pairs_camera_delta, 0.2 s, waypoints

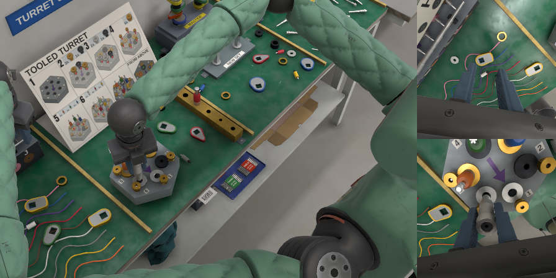R -186 73 1256, -1 58 81, 92 -32 24, 23. L -460 -5 1179, -2 58 82, 97 19 -12, 29. Base. Camera 1198, 2 -58 -82

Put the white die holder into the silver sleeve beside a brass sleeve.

R: position x=+0 y=+3 z=+3 grip=-23 | L: position x=+0 y=+0 z=+0 rotation rx=+0.0 ry=+0.1 rz=+0.4 | base forward=+0 left=+0 turn_left=+0.0
